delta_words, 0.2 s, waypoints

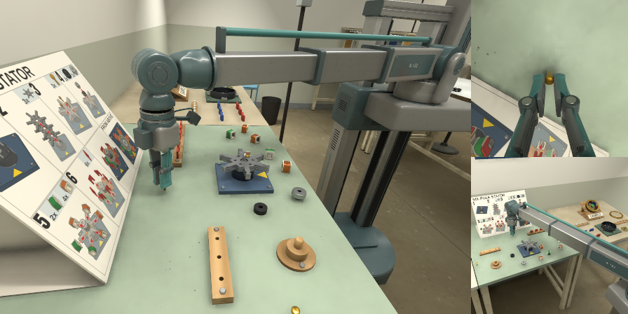R -137 318 476, 0 100 0, 80 0 -60, 10. Camera 1204, 3 47 88, 100 -7 0

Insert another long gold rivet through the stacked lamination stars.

R up 20 tipaway 0 close 10
